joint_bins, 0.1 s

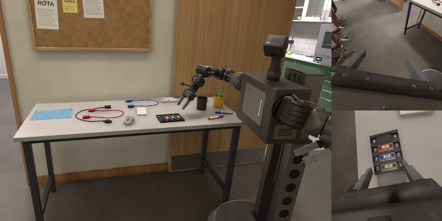R joints 122 98 -112 134 -68 -10 -67, 407 -481 94, 55 12 -83, 20 -98 -1, 82. L joints 103 135 -53 134 -68 34 -104, 232 540 289, 82 -20 -54, -41 -86 -30, 110. Torso joints 628. Base. Camera 752 1148 667, -14 -93 -35, -99 13 4

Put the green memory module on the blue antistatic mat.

128 128 122 127 134 124 125 190 128 128 128 128 128 128 128 255 129 128 128 128
